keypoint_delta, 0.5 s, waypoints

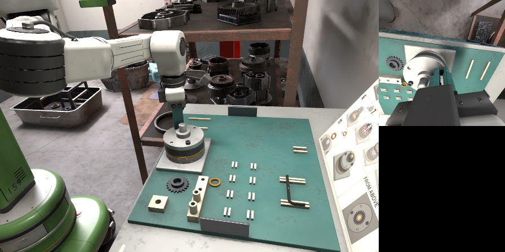R -64 409 697, 0 100 0, -8 0 100, 12. Base. Camera 507, -4 52 85, 100 8 0

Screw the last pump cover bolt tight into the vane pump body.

R500500499480501525521500479 B500500500
